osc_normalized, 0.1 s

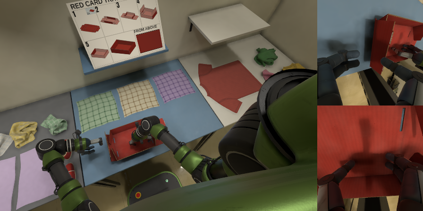R 388 -45 18, 0 -1 -100, -5 -100 1, 70, tips 0 -44 144, 12 42 145, -12 43 145. L 432 186 105, -2 -44 -90, -4 -90 44, 43, tips 0 31 129, 12 -29 131, -12 -29 131. Base. Camera 91 -27 939, 46 -21 -86, -41 -91 0

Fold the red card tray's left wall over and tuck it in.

[0.000, 0.000, 0.000, 0.000, 0.000, 0.000, -0.13, 0.000, 0.000, 0.000, 0.000, 0.000, 0.000, 0.000, 0.000, 0.000, 0.002, -0.017, -0.041, -0.023, -0.010, 0.000, 0.30, 0.000, 0.000, 0.000, 0.000, 0.000, 0.000, 0.000, 0.000, 0.000, 0.000, 0.000, 0.000]
